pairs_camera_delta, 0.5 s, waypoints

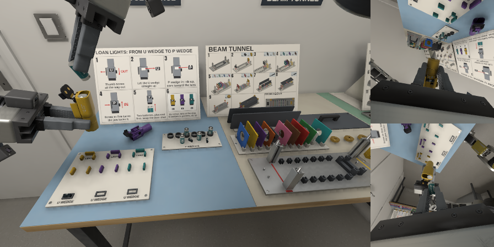R -177 -105 263, -49 77 40, 61 63 -47, 15. L -220 -9 345, 88 8 47, -35 -57 74, 28. Base. Camera 396, 0 -80 -59

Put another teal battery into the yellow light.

R: position x=-4 y=+27 z=-2 rotation rx=-14.5 ry=+18.4 rz=+11.5 grip=-15 | L: position x=-1 y=+0 z=+0 rotation rx=-0.1 ry=-0.4 rz=+0.2 grip=-28 | base forward=+0 left=+0 turn_left=+0.0
